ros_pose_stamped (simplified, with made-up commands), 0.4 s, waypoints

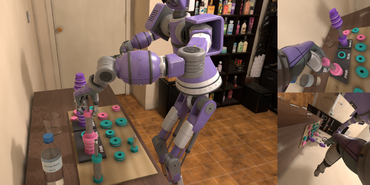R 328 -352 204, 94 30 -15, -30 95 0, 96, tips 15 -12 123, 21 106 124, 4 106 125, -13 107 122. L 577 305 213, -1 1 -100, -69 72 1, 34, tips 16 -22 125, 24 -70 126, 6 -71 126, -10 -44 55. Base. Camera 666 1133 677, -30 -85 -42, -95 32 3
right_pose: {position: {x: 0.3281, y: -0.3521, z: 0.2043}, orientation: {x: -0.114, y: 0.748, z: 0.100, w: 0.646}}
right_gripper: {position: 0.0960}
right_thumb: {thumb_x: 0.0149, thumb_y: -0.0121, thumb_z: 0.1231}
right_index: {index_x: 0.0211, index_y: 0.1057, index_z: 0.1242}
right_middle: {middle_x: 0.0039, middle_y: 0.1063, middle_z: 0.1253}
right_ring: {ring_x: -0.0125, ring_y: 0.1067, ring_z: 0.1216}
left_pose: {position: {x: 0.5774, y: 0.3050, z: 0.2127}, orientation: {x: 0.374, y: -0.927, z: -0.006, w: 0.003}}
left_gripper: {position: 0.0339}
left_thumb: {thumb_x: 0.0163, thumb_y: -0.0216, thumb_z: 0.1248}
left_index: {index_x: 0.0243, index_y: -0.0701, index_z: 0.1264}
left_middle: {middle_x: 0.0057, middle_y: -0.0709, middle_z: 0.1260}
left_ring: {ring_x: -0.0099, ring_y: -0.0435, ring_z: 0.0553}
base: {forward: 0.0000, left: 0.0000, turn_left: 0.000}

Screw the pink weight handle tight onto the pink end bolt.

right_pose: {position: {x: 0.3285, y: -0.3523, z: 0.2041}, orientation: {x: -0.114, y: 0.748, z: 0.099, w: 0.646}}
right_thumb: {thumb_x: 0.0149, thumb_y: -0.0120, thumb_z: 0.1231}
right_ring: {ring_x: -0.0126, ring_y: 0.1067, ring_z: 0.1216}
left_pose: {position: {x: 0.5770, y: 0.3041, z: 0.2124}, orientation: {x: 0.658, y: -0.753, z: -0.003, w: 0.001}}
left_gripper: {position: 0.0467}
left_thumb: {thumb_x: 0.0159, thumb_y: -0.0160, thumb_z: 0.1238}
left_index: {index_x: 0.0235, index_y: -0.0773, index_z: 0.1257}
left_middle: {middle_x: 0.0057, middle_y: -0.0779, middle_z: 0.1250}
left_ring: {ring_x: -0.0099, ring_y: -0.0400, ring_z: 0.0642}
base: {forward: 0.0001, left: 0.0000, turn_left: 0.000}
